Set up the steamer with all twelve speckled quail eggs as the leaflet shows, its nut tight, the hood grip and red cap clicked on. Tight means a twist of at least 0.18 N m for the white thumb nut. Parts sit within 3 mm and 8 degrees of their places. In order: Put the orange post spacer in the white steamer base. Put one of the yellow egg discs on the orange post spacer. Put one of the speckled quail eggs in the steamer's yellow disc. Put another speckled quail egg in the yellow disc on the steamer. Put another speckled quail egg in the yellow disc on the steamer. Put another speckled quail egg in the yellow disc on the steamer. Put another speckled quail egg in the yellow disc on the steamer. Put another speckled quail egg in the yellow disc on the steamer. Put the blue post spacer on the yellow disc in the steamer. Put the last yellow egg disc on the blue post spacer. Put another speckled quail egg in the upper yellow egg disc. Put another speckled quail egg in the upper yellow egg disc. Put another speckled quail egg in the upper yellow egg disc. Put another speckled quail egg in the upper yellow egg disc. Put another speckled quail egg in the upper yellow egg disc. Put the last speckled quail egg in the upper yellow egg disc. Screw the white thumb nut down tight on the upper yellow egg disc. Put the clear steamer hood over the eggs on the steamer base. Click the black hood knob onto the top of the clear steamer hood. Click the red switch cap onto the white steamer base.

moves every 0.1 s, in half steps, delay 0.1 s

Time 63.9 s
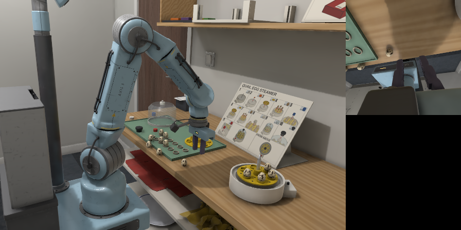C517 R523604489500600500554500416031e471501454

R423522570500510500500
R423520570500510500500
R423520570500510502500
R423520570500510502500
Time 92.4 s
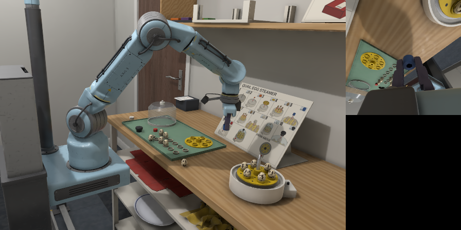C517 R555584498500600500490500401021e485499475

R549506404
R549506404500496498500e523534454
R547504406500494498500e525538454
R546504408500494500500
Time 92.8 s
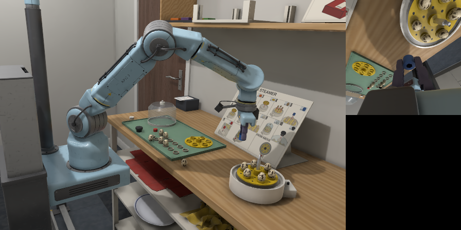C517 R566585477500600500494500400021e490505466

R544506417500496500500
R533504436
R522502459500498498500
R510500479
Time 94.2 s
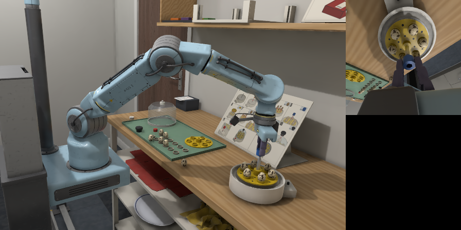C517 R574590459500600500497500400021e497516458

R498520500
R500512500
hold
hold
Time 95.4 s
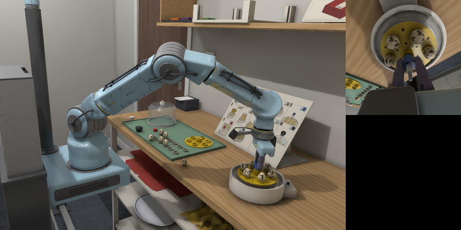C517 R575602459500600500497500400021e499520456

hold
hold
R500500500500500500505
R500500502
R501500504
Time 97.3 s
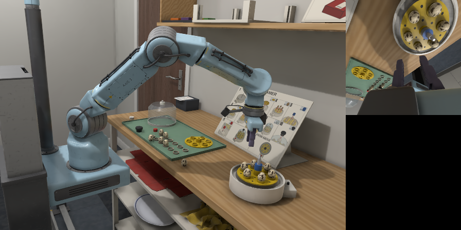C517 R567589478500600500489500401032e492508465

R461530596500514502503e497484542
R461528594500512502500e499486543
R459530597500512500500e501488545
R461528594500512500500e501492545
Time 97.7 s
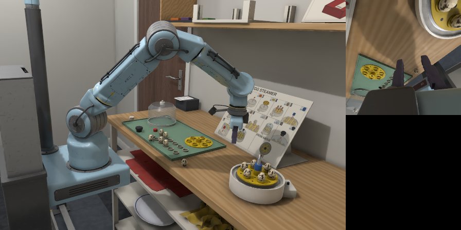C517 R560594497500600500480500402035e492505472

R461528594500514500500e504496548
R461528596500514500500
R461528594500512500500
R461528594500512500500
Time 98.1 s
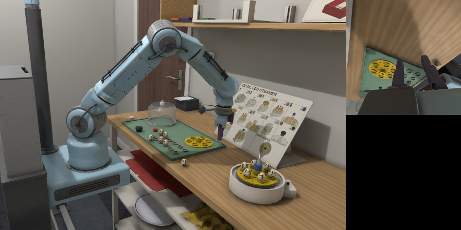C517 R550601520500600500469500405035e493504486

R461528594500514500500
R461530596500514500500
R461530594500512502500e510514557
R462528592500512502500e508516556
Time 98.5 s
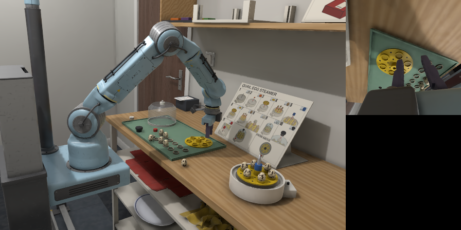C517 R543607538500600500460500408035e494505497

R467524583500512500500e504514556
R473518565500510500500
R484512540
R492506518502502500500
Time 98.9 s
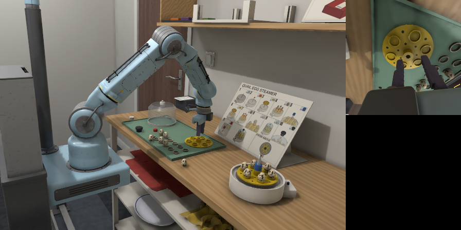C517 R537612555500600500453499412035e495508510

R497502507
hold
hold
R500516498500498500500
R500530498500494500500
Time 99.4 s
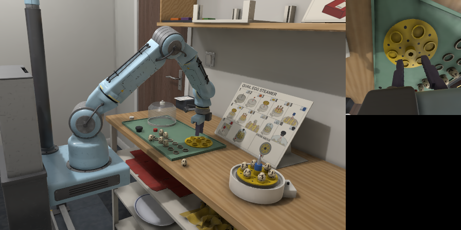C517 R536612556500600500453500412035e495508510

R500534498
R498528498500498500492
R497516497
R499504494
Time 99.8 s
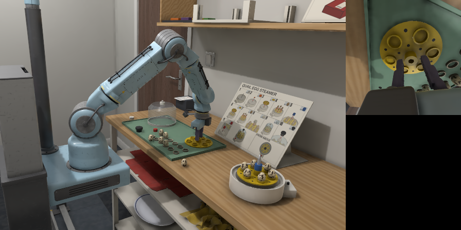C517 R536619556500600500455500411031e498511511

R499500494
hold
hold
R500500500500500500491
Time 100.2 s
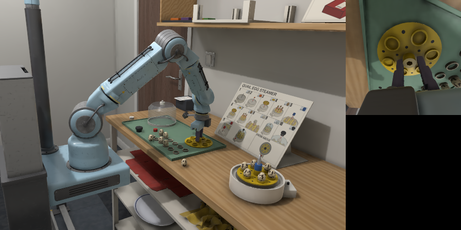C517 R536619555500600500455500411027e498511511

hold
hold
hold
hold
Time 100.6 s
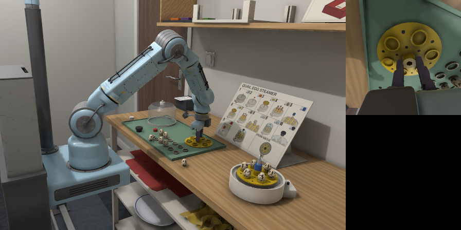C517 R536619555500600500455500411023e498511511

R500500500500500500492
hold
hold
R500482500
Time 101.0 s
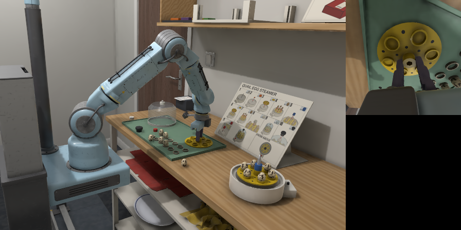C517 R536619555500600500455500411023e498511511

R501462496
R510450471500498500500
R523450444500492500500
R534454421500490500500e491478437
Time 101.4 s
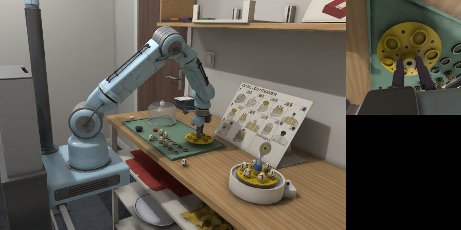C517 R537613553500600500456500410023e495508508

R536460412500488500500e494484432
R540462408500488500500e490486435
R540462408500488500500e489488441
R538464412500488500500e490490445
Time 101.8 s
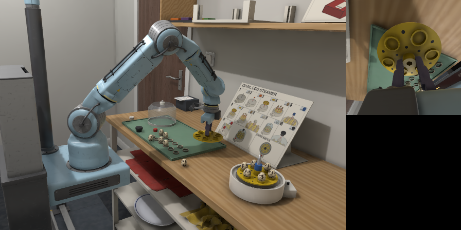C517 R544603534500600500464500407023e493504494

R540462408500488500500e491494447
R538464408500488500500e491496449
R538464410500488500500e492498453
R538464410500488500500e494502454
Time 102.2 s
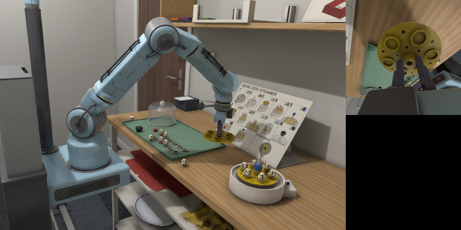C517 R552595514500600500473500404023e490502482

R540464408500488500500e495504456
R540462408500488498500e497508458
R539462406500488498500
R537464406500488500500
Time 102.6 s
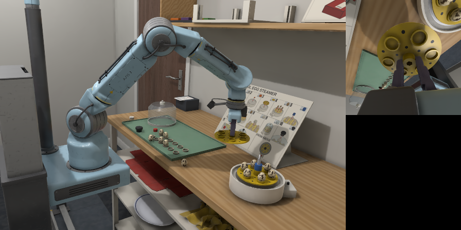C517 R560587494500600501482501402023e489503472

R538464408498488500500
R540464410498488500500
R538468410500488500500
R534494419500490500500
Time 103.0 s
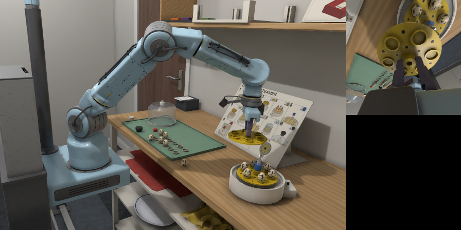C517 R568579474500600500491500400023e491506465

R528522431500492500500
R518538461e516530472
R507536484500498498500
R502520498
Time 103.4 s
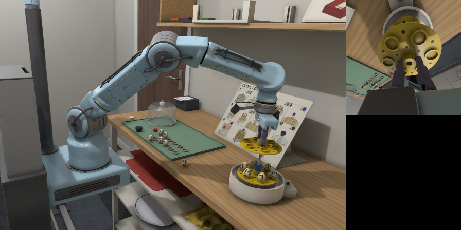C517 R574582460499600500497500400023e495513459

R500506502
hold
hold
R498510500
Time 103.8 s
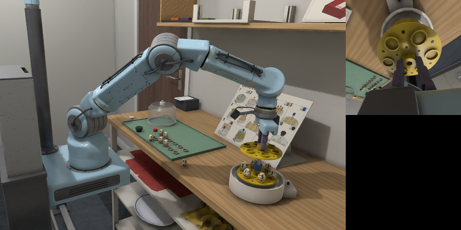C517 R574584459500600500497500400023e495514458

R498522500
R500526500
R500524500
R500522500500502500500
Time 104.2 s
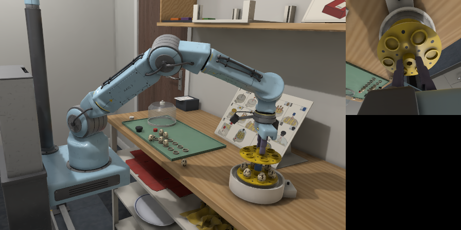C517 R574589459500600500497500400023e496515457

R500520498
R500512500
hold
hold
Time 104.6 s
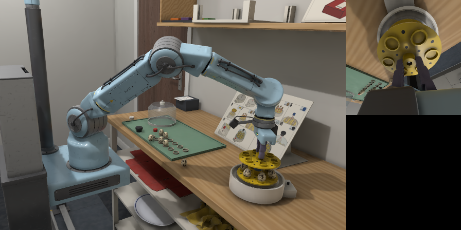C517 R574592459500600500497500400023e497516457

hold
hold
R500500498
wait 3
R500510498
R500520498
R500522498
R500516498500500500510
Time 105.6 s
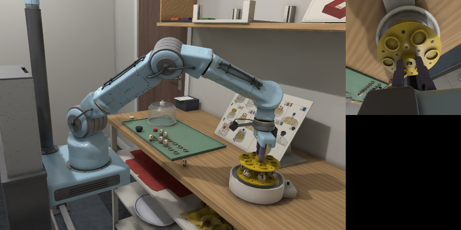C517 R574595459500600500497500400023e497517456

R500508498500500500505
hold
R500502498
R500502498498500500505
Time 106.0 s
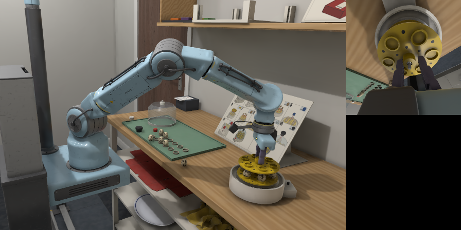C517 R574597459500600501497501400028e498518456

R500502500
R501500504
hold
hold
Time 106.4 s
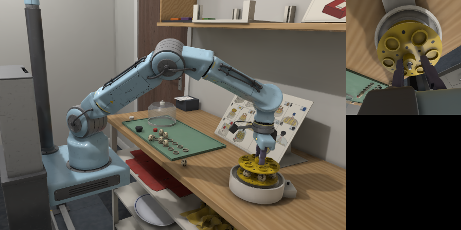C517 R574597459500600500497500400033e498518457

hold
R498482500
R495466503
R471468518
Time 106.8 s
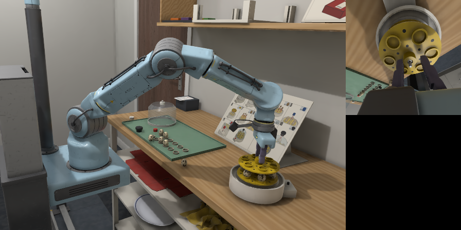C517 R574594460500600500497500400033e498517457

R446484536500502500500
R427500548e452448506
R418512554500504500500
R412518558
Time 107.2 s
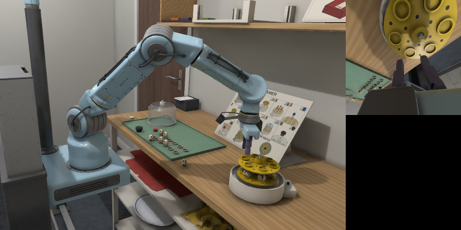C517 R562592468500600500495500400033e490508459

R412516558500504502500
R414518555
R416518555500502500500
R414518557500504500500e461468527
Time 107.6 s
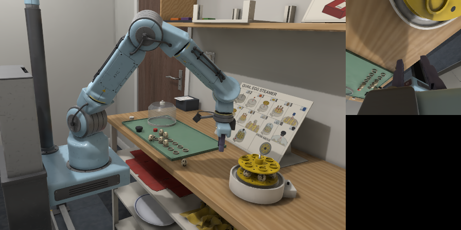C517 R541597482500600500492500400033e478496466

R412518558e465472526
R414520555500504502500
R418524554
R432542543500502500500
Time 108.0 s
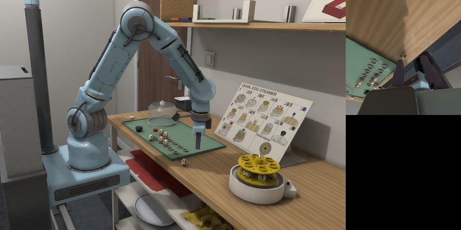C517 R525600493500600500489500401033e473492471

R451558531
R473556518
R490542508
R498522500
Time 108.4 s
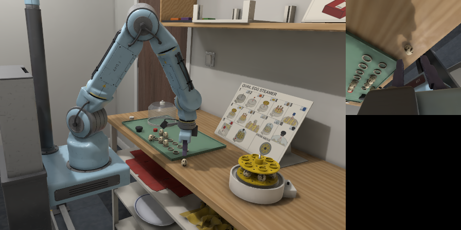C517 R516611499500600500489500401033e476492476

R500506500
hold
hold
R502510500
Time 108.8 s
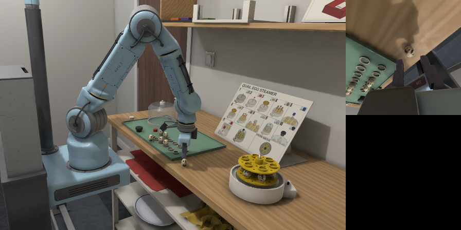C517 R516613499500600500489500401033e478493477

R502522498
R502534498
R500536500
R500530500
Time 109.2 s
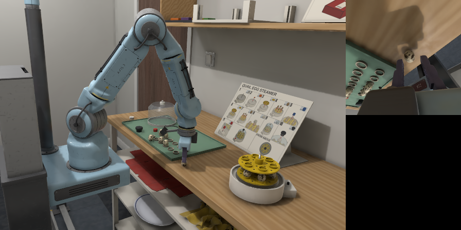C517 R516618499500600500489500401033e481496478

R500520500500502500488
R500510498
R499504496
hold
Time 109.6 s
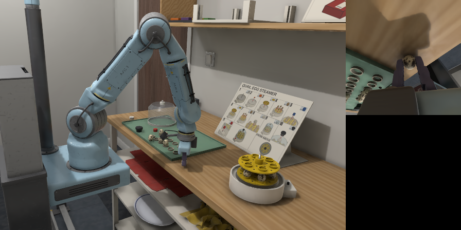C517 R516622499500600500488500401023e485498479

hold
hold
R500482498
R502458498e469480478
R509430494
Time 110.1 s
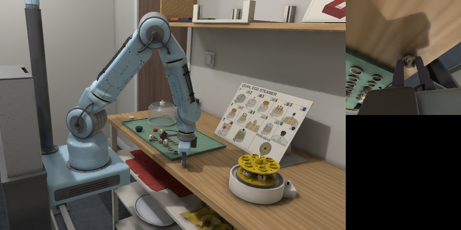C517 R516620498500600500488500401023e482496477

R522414487
R541418473500498500500
R563430460500496500500
R579448450
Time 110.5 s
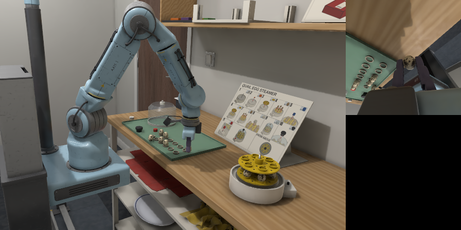C517 R520604495500600500489500401023e473491473

R586464445500496502500
R590472442
R590474442500498500500e535534464
R590474442500496498500
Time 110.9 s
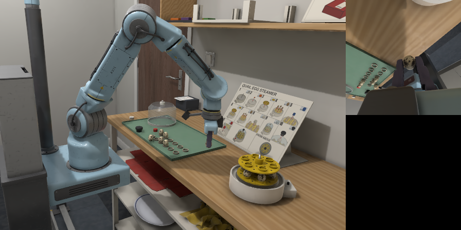C517 R538595483499600500491500400023e476495467

R589474440
R590472444500498500500
R590472444500496500500
R590474442
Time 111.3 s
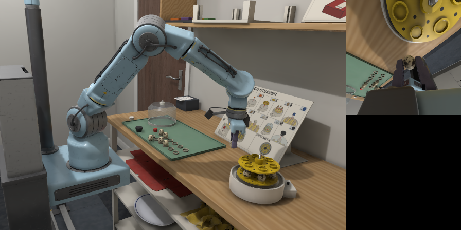C517 R558589471500600500494500400023e485503461

R590474442500498498500
R583478447500498498500e555564488
R575484451500496500500
R552504464
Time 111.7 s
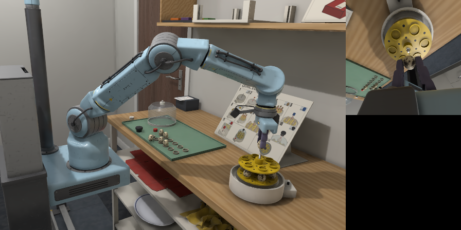C517 R576583458500600500496500400023e497516458

R527522484
R511520494
hold
R500502500
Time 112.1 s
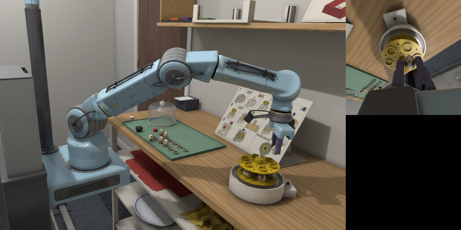C517 R584585453499600500497500400023e504525458

R500500500
hold
R500512500
R500530500
R500540500
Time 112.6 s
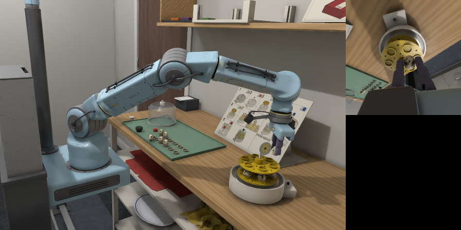C517 R584587453500600500497500400023e504525457

R500542500
R500534500
R500526500500500500503
R500514500
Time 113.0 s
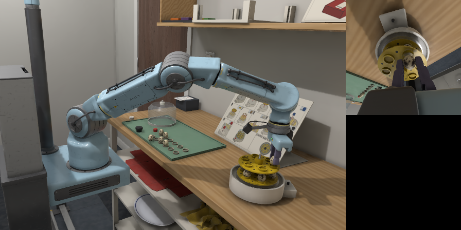C517 R584595453500600500497500400023e505527456

hold
R500500502
R501498504500500500505
hold
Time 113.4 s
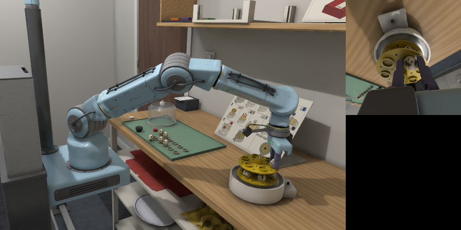C517 R584597453500600500497500400028e505528456

R500500502
hold
hold
R498482500
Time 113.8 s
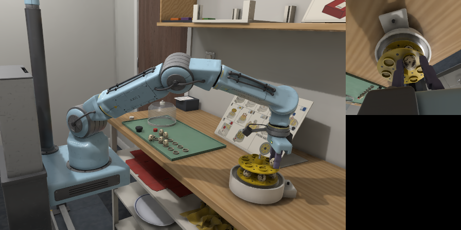C517 R584597454500600500497500400031e505528457

R497460503
R483444518
R467444536
R444470555500502500500
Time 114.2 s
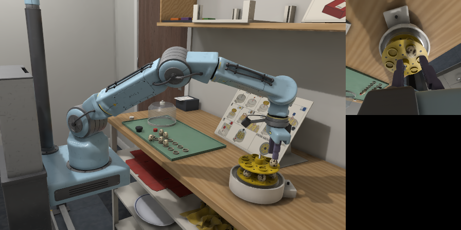C517 R582588456500600500497500400031e503524458

R430504566e450438505
R424520576500502500500
R424522574
R424524576500502500500
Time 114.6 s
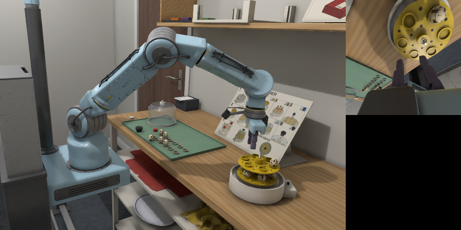C517 R567588471500600500495500400031e493510460

R426524573
R426524573500502500500e471468525
R426522573
R426522573500502502500
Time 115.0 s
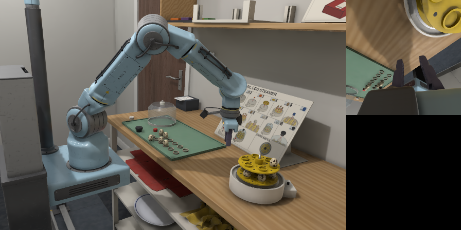C517 R551594487501600500494500400031e485501466

R424522576500502502500
R424524574
R427522571500502500500e485482534
R428524573
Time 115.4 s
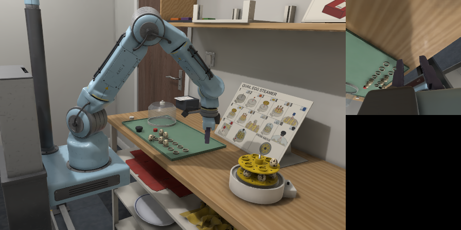C517 R534599504500600500493500400031e480495475

R426524573500502500500
R424524574
R424522574500502502500
R426524573
